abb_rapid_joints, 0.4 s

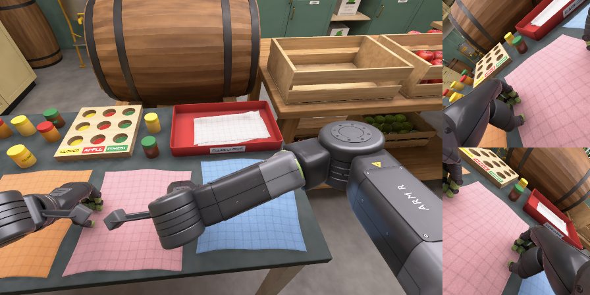R joints 83 6 -99 115 -141 95 -73, 369 82 16, 1 3 -100, 100 7 1, 23, tips 15 26 125, 21 63 125, 4 66 125, -13 63 122, -27 65 109. L joints 39 81 -54 136 37 -61 64, 379 295 16, 2 -2 -100, -100 2 -2, 27, tips 14 -24 125, 21 -64 125, 4 -68 126, -13 -64 122, -28 -65 109. Torso joints 249. Base. Head -3 42. Camera 112 -3 518, 69 -4 -73, -5 -100 1
T_ROB_R: MoveAbsJ [82.6,5.8,-98.9,114.8,-141.3,95.5,-73.5], vmax, fine, tool0;
T_ROB_R: g_MoveTo 23.2;
T_ROB_R: Set_thumb [14.5,26.3,124.5];
T_ROB_R: Set_index [20.9,63.4,125.2];
T_ROB_R: Set_middle [4.0,65.7,125.2];
T_ROB_R: Set_ring [-12.7,63.3,121.8];
T_ROB_R: Set_little [-27.4,65.4,109.4];
T_ROB_L: MoveAbsJ [39.0,81.0,-54.4,135.9,37.4,-60.6,64.2], vmax, fine, tool0;
T_ROB_L: g_MoveTo 26.6;
T_ROB_L: Set_thumb [14.3,-24.0,124.7];
T_ROB_L: Set_index [21.0,-63.6,125.4];
T_ROB_L: Set_middle [3.7,-67.7,125.9];
T_ROB_L: Set_ring [-12.5,-63.8,121.8];
T_ROB_L: Set_little [-28.0,-65.3,109.5];
Set_torso [249.0];
Set_base [0.0,0.0,0.0];
Set_head [-3.0,42.1];

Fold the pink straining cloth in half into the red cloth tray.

T_ROB_R: MoveAbsJ [82.4,5.8,-99.4,114.7,-141.9,95.4,-73.3], vmax, fine, tool0;
T_ROB_R: g_MoveTo 0.0;
T_ROB_R: Set_thumb [18.2,57.8,113.2];
T_ROB_R: Set_index [19.9,48.0,119.2];
T_ROB_R: Set_middle [4.0,57.7,122.2];
T_ROB_R: Set_ring [-12.6,58.3,121.7];
T_ROB_R: Set_little [-27.4,60.3,109.4];
T_ROB_L: MoveAbsJ [38.6,80.9,-54.7,135.8,36.7,-60.2,64.5], vmax, fine, tool0;
T_ROB_L: g_MoveTo 0.0;
T_ROB_L: Set_thumb [18.7,-58.0,112.8];
T_ROB_L: Set_index [20.1,-46.5,119.1];
T_ROB_L: Set_middle [4.7,-56.6,121.6];
T_ROB_L: Set_ring [-12.5,-58.7,121.8];
T_ROB_L: Set_little [-27.1,-60.2,109.5];
Set_base [0.0,0.1,0.0];
